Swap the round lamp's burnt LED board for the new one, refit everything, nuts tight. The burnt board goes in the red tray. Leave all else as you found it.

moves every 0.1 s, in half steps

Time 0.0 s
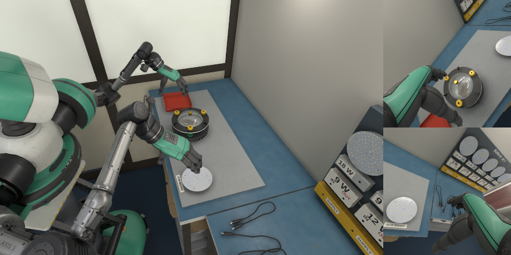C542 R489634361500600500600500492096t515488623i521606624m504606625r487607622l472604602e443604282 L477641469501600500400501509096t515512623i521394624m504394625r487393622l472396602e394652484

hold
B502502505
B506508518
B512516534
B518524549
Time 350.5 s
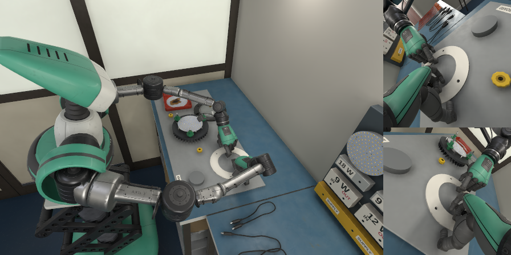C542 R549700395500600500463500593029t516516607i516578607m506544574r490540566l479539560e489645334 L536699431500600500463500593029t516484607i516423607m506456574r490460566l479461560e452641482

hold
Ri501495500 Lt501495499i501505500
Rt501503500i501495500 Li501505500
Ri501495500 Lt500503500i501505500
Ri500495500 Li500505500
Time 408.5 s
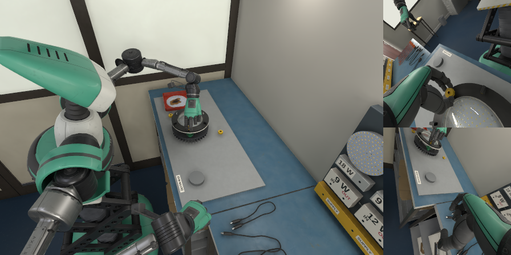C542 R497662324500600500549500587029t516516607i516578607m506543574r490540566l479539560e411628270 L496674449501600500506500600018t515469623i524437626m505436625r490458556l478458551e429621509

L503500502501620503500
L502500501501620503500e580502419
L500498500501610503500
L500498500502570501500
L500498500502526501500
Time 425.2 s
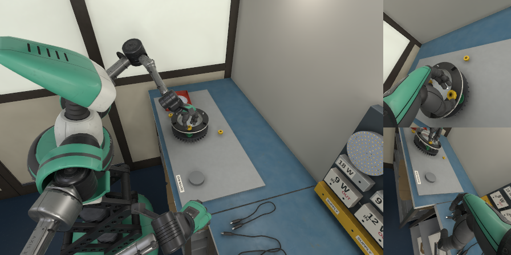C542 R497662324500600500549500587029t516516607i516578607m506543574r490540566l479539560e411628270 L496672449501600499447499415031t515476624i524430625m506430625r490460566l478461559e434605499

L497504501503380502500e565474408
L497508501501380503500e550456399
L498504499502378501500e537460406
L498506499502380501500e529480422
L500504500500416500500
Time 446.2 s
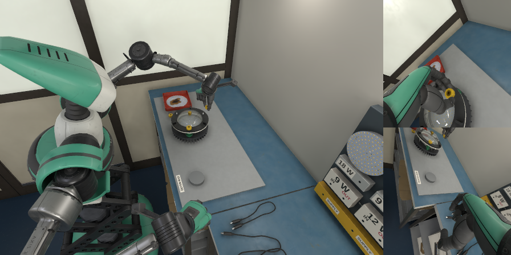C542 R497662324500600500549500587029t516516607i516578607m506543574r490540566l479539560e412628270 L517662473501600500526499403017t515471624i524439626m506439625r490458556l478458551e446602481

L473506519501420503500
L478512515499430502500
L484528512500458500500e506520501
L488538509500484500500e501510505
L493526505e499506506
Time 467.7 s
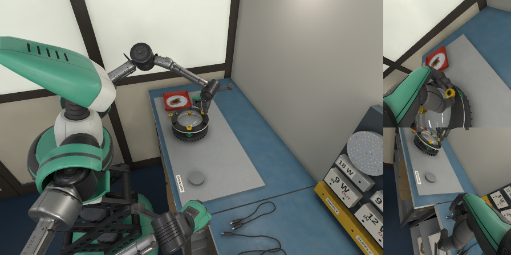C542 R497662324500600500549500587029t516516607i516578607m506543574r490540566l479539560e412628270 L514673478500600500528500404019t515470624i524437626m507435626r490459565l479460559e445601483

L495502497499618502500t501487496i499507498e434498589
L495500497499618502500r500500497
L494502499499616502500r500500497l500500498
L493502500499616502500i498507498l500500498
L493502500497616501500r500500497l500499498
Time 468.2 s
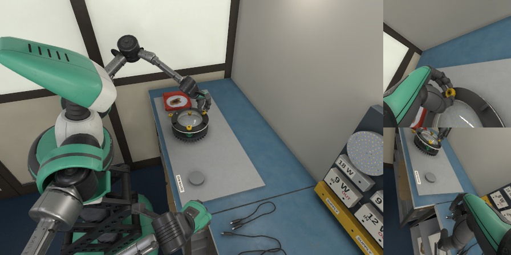C542 R497662324500600500549500587029t516516607i516578607m506543574r490540566l479539560e412628270 L513673477499600500427500432017t516468624i524437626m506436625r490460561l479460555e425603505

L495502501497608501500e426552563
L494504503499600502500t499490497i499509497m500508497r500499497l500499498
L494504503499592502500
L495504504497586501500
L495504504497582501500t500491497r500499498l500499498
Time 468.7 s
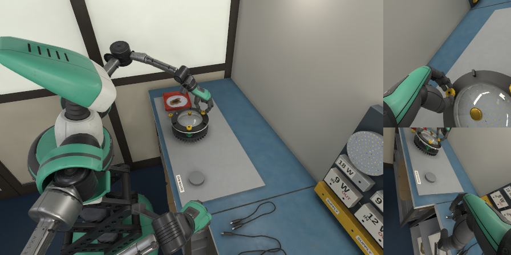C542 R497662324500600500549500587029t516516607i516578607m506543574r490540566l479539560e411628270 L513673478500600501400500509016t515467623i524437625m506436625r490459558l478459553e412614516

L497504505498582503500e509542505
L497506505498586503500
L497506505498592503500t500496499i498507498m501507498r499499500
L499506506498602503500t499500500i499505498m501505498r499500501l501501501
L501506505497612505500r500500503l501501502
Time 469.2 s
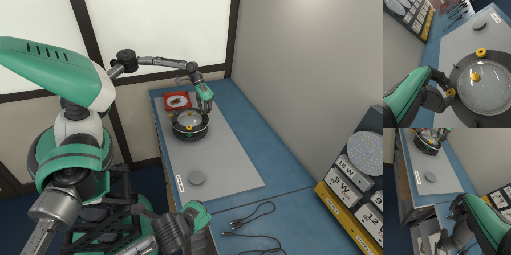C542 R497662324500600500549500587029t516516607i516578607m506543574r490540566l479539560e411628270 L513673478501600502447499585016t515467623i524437625m506435626r490458556l478458551e421623514

L501506505497618505500
L501504505498620503500r500500503l500501502e611510412
L501504503498620503500
L500502500500610504500
L498502499500568504500t500498500
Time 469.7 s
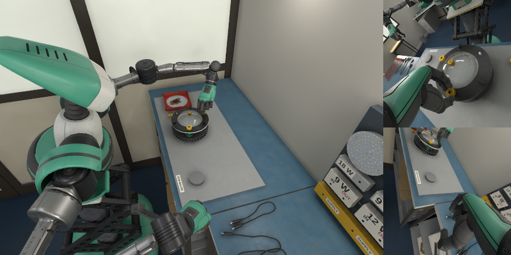C542 R497662324500600500549500587029t516516607i516578607m506543574r490540566l479539560e411628270 L513673479502600500550499587017t514468623i524436625m507435625r490458560l478460554e447627491

L498502499500526504500r500500499
Lm500504499
Lr500501500
L499502502t500498499i499503499m500503499r500500501
L499500502t500499500i500501500m500501500r500500501
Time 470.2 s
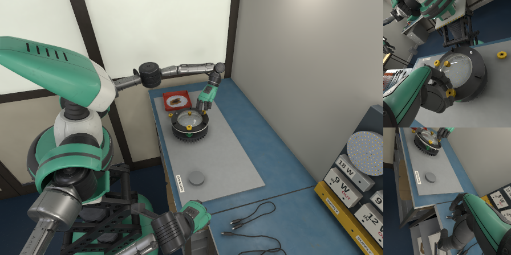C542 R497662324500600500549500587029t516516607i516578607m506543574r490540566l479539560e411628270 L513673479501600500560499580017t515468624i524437625m507436625r490459560l478460554e450627486

L499498502501490503500t500501500i500499500m500500499r500499500
L499496502499450502500t500502500i500499500m500499499e461494556
L500496500500406500500t500503500i500498500m500499499
L497496501500382500500t500503500i500498500m500497500e400494611
L497496498498378499500t500504500i500497499m500496500
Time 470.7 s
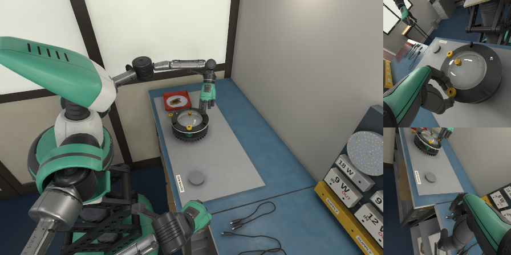C542 R497662324500600500549500587029t516516607i516578607m506543574r490540566l479539560e412628270 L514672479501600502507498600022t514471624i525434625m507433625r490458560l478460554e437625503

L498498496496378500500i500497499e393484576
L498498496496380500500i500498500r500501500l500500501
L499498497497390498500t501502501r500501503l500500502e423470536
L498500499498402499500i499499501r500502503
L498500499498410499500t501502500r500502503l500500502
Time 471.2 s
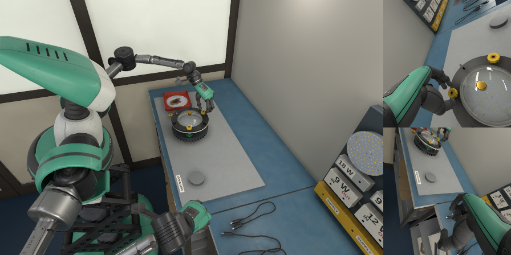C542 R497662324500600500549500587029t516516607i516578607m506543574r490540566l479539560e411628270 L514671479500600501423499564029t515475624i525431625m507430625r490459562l478460555e415619516

L499502497498414499500t500501500r500501503
L500500500500414500500l500500502
L500498500500410500500
L502498501501402498500r500499501
L502500501503394499500l501500501
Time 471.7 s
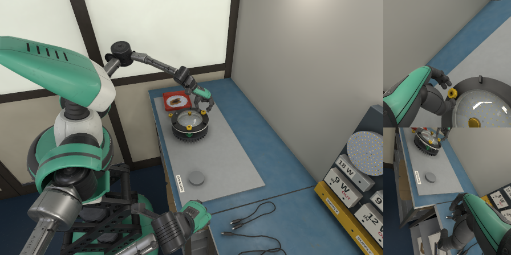C542 R497662324500600500549500587029t516516607i516578607m506543574r490540566l479539560e412628270 L513672478500600499402500478031t515476624i524430625m507430625r490460565l478460558e415613515

L503498499503386499500r500500501l501501502
L503498499503382499500l501501501e584474440
L502498501502380501500
L500500500502380501500e587494423
L498502499502380501500
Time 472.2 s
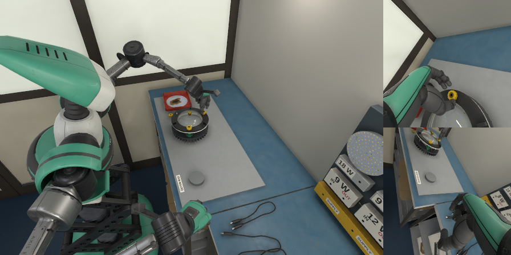C542 R497662324500600500549500587029t516516607i516578607m506543574r490540566l479539560e412628270 L514671478501600499473500404031t515476624i524430625m507430625r490460566l479461559e435608499

L499500497502378501500e574516421
L499504497499378502500e566512416
L498506496499380502500e557518418
L497506498500384500500e548526426
L498510499499398502500e539526430
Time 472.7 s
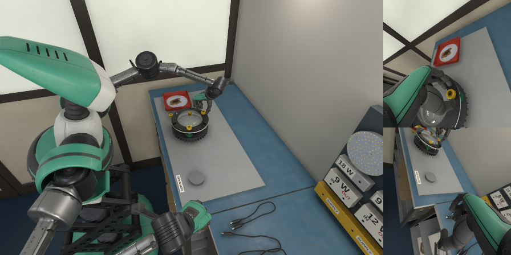C542 R497662324500600500549500587029t516516607i516578607m506543574r490540566l479539560e412628270 L514673478500600500567500426031t515476624i524430625m507430625r490460566l479461559e452613479

L503502499500440500500e520510454
L503496499501480498500
hold
L497498501
hold
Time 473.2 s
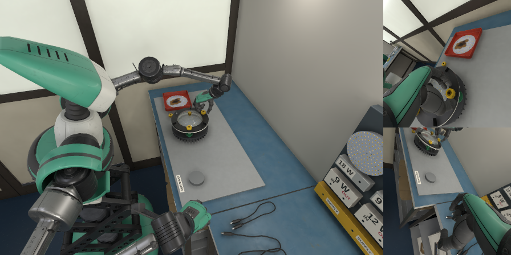C542 R497662324500600500549500587029t516516607i516578607m506543574r490540566l479539560e412628270 L514673478500600500590500456031t515476624i524430625m507430625r490460566l479461559e454614473

hold
L500500500500502500500t500497500i500503500m500503500
L500500500500504500500t500495500i500505500m500504500
L500500500500504500500i500505500m500504500
L500500500500512500500t500496500i500505500m500504500
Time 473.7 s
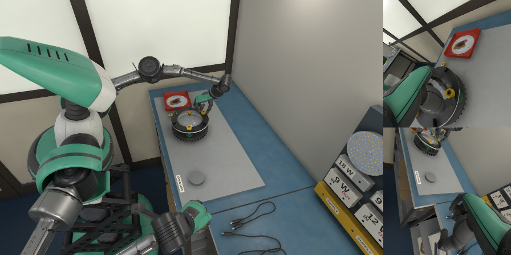C542 R497662324500600500549500587029t516516607i516578607m506543574r490540566l479539560e412628270 L514673478500600500588500453022t515472624i524435625m507434625r490460566l479461559e454614473

L501500498499552502500t500496500i500505500m500502500
L502500497499594502500t500496500i500501500m500499500e469444533
L499498497500614500500t500498499i500502499m500502499
L497500498500618500500t501493498i499505498m499505498r500500498l500500499
L495502497499618502500t501488496i499507498m499508497r500500497l500500497
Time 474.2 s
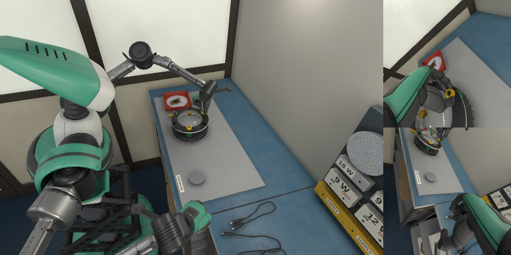C542 R497662324500600500549500587029t516516607i516578607m506543574r490540566l479539560e411628270 L514673478500600500517500401018t516469624i524438625m506435625r490460565l479461559e445602483

L495502497499618502500t500487496r500500497l501500497e433494586
L494502499499616502500i499506498m500506498r500500497
L493502500499616502500t499493498i499505499m500504499r500500497l501499498
L493504500499618502500t499495499i499504499r500500497l500500498
L492504502499616502500t498497499m500503500r500499498l500499498e413552581
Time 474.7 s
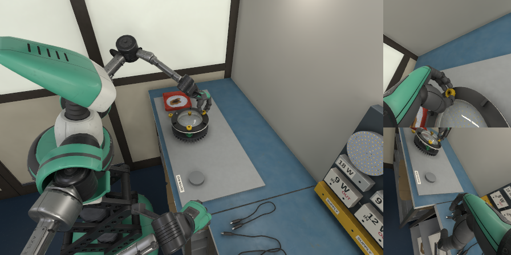C542 R497662324500600500549500587029t516516607i516578607m506543574r490540566l479539560e412628270 L513673477500600500420500441017t516468624i524437625m506435625r490460561l479460555e425603505

L494504503497608501500
L494506506497598501500m500504499r499498499e441538542
L494506506499592502500
L496506507499586502500r500499500l500500501
L496506507496582502500
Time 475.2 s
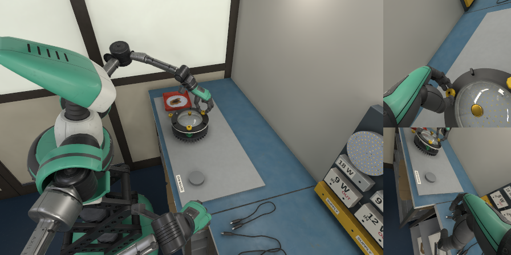C542 R497662324500600500549500587029t516516607i516578607m506543574r490540566l479539560e411628270 L513673478501600501402500517017t515468623i524437625m506435625r490458560l479460554e412613516

L499506506496582502500e508550507
L499506506498586503500
L498506508498592503500
L500506507498602503500
L500506507498612503500
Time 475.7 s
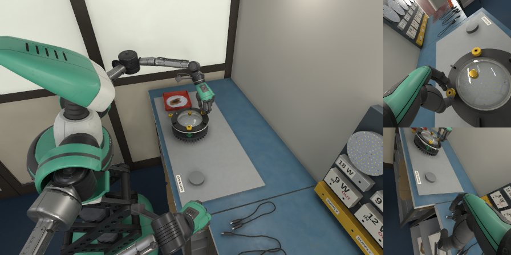C542 R497662324500600500549500587029t516516607i516578607m506543574r490540566l479539560e411628270 L513673479501600501457499590016t515467623i524437626m506435625r490458560l479460555e421624514

L503506506498618503500t499498500e604518433
L503506506498618503500
L502504504500618504500
L502504501500610504500
L501504498500570504500m500505498
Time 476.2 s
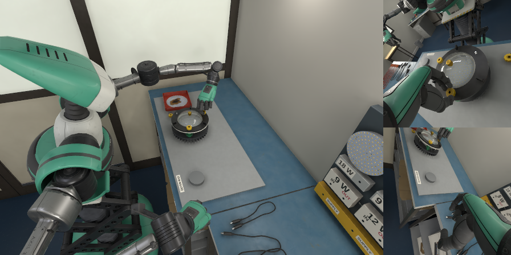C542 R497662324500600500549500587029t516516607i516578607m506543574r490540566l479539560e411628270 L514673479502600500555500583016t515467624i524436626m506435625r490458560l479460555e447627491

Li499506498
Li499506498
Lm500503499
Li499504499
L500502500t500499500i500501500m500501500
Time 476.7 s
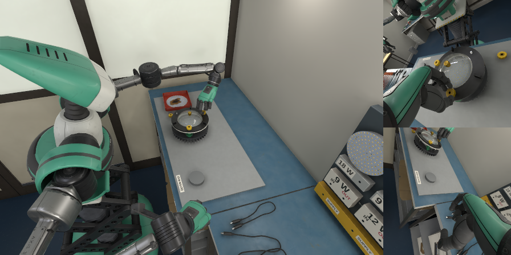C542 R497662324500600500549500587029t516516607i516578607m506543574r490540566l479539560e411628270 L513673479501600500559499580016t515467624i524437625m506436625r490458560l479460555e450627487

L500500500501492503500t500501500i500499500m500499500
L499498502499450502500i500498500e463490555
L499496502500406500500t500502500i500498500m500498500
L497496501498384499500t500503500i500498500m500497500
L498496499498378499500t500505500i500496500m500495500e393494595
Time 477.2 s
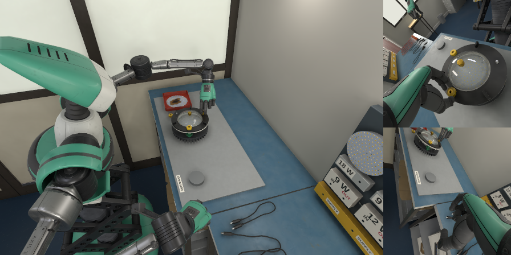C542 R497662324500600500549500587029t516516607i516578607m506543574r490540566l479539560e412628270 L514672479500600502496498600022t515470624i524433626m506432625r490458560l479460555e437625503

L498498499498378499500m500498500
L499498497498380499500e404482557
L499498497497392498500t500502500r500500502l500500502e423466536
L499498497497404498500t500502500i499500500r500502503
L498498499498410499500t500502501r500501504
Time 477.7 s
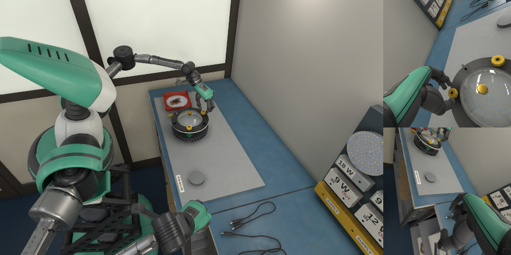C542 R497662324500600500549500587029t516516607i516578607m506543574r490540566l479539560e412628270 L514672479500600501414499551029t515474624i524430626m506431625r490459562l478460556e415619516

L498502499500412500500t500502501m500499501r500501503l500500502
L500500500501414498500m500499500
L501500498501410498500r500500502e513490494
L503498499501402498500l500501501e533508491
L502498501501394498500
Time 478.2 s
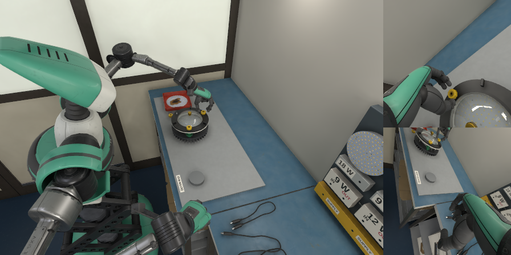C542 R497662324500600500549500587029t516516607i516578607m506543574r490540566l479539560e412628270 L513672478500600500405500469030t514475625i523430626m506430625r490460566l478460559e415615515

L502500501500388500500
L503498499500382500500t501502500l501500501e584478443
L500500500502378501500t501501500e590476430
L500498500502378501500e587486423
L498500499502380501500e581498420
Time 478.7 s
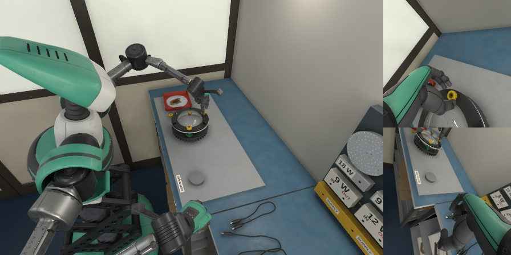C542 R497662324500600500549500587029t516516607i516578607m506543574r490540566l479539560e412628270 L514672479501600499484499401031t515476625i523430626m506430625r490460566l479461560e436611501

L499504497501380503500e574496413
L499506497501380503500e569496406
L499504497501380503500e557514415
L499504497500384500500e546526425
L497510498500398500500e539526433
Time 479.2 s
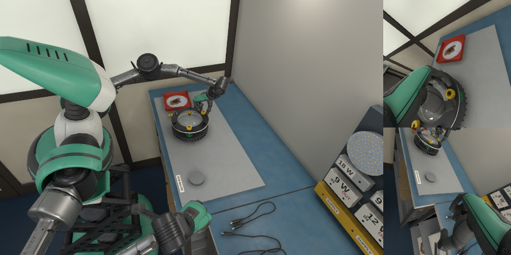C542 R497662324500600500549500587029t516516607i516578607m506543574r490540566l479539560e412628270 L514674478500600500580500441031t515476625i523430626m506430625r490460566l479460560e452613479

L500502500500438500500e519510456
hold
hold
hold
L500500500500502500500t500495500i500504500m500503501
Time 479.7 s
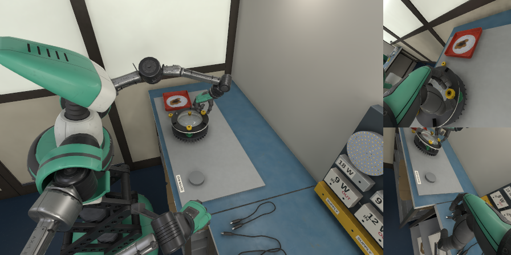C542 R497662324500600500549500587029t516516607i516578607m506543574r490540566l479539560e412628270 L514674478500600500590500456031t515476625i523431626m506430625r490460566l479460560e455615473

L499500497500504500500t500494500i500505500m500504501
L499498497500506500500t500494500i500506500m500505500
L500498500500510500500t500495500i500506500m500506500
L500500500500534500500t500495500i500501500m500506500
L500500500500560500500t500496499i500503499m500502499
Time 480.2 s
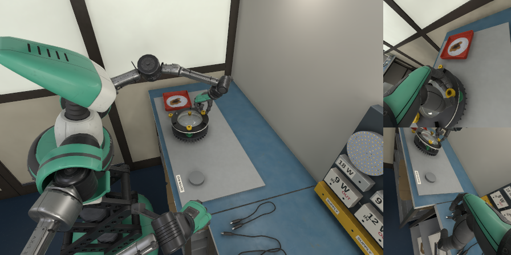C542 R497662324500600500549500587029t516516607i516578607m506543574r490540566l479539560e412628270 L514674478500600500579500439019t515470625i524436626m506436627r490460566l479460560e453612475

L499500497500574500500t501489496i499506498m500504497r500500498l500500498e474454529
L499500497500576500500t501483494i499509497m500507496r500500497
L498500499500576500500t501481493i498510497m500509496l500500497
L497500501499576502500t501482494i498511497m500510496r500500497e463464536
L497500501499576502500r500500497l501500498
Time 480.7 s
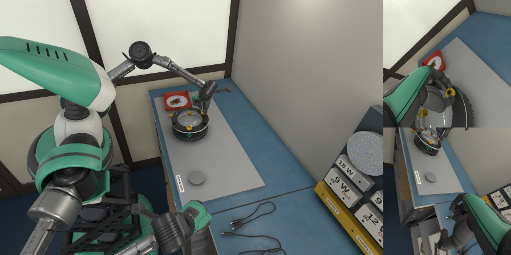C542 R497662324500600500549500587029t516516607i516578607m506543574r490540566l479539560e412628270 L514674477500600500520500402016t516468624i524437626m506436625r491460562l479460556e445601483

L497500501500574500500l501499498e458488552
L497500501500574500500r500500497l500499498e455508564
L497502501499576502500e452516567
L497502501499576502500r499500497l500500498
L496502500500574500500
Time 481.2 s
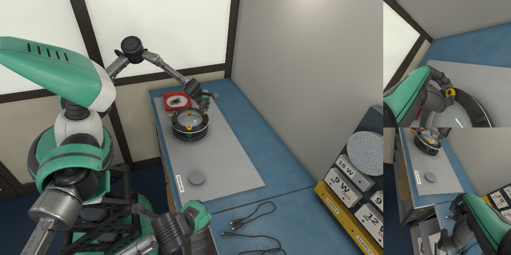C542 R497662324500600500549500587029t516516607i516578607m506543574r490540566l479539560e412628270 L513673477500600500451500413016t516468624i524437626m506436625r490460558l479459553e433602499

L496502500500574500500r500499498l500499498
L496502502499576502500e446512545
L496502502499576502500
L495502501499576502500t500482494m500509497r499499499l500499499e447542548
L496504502497576501500
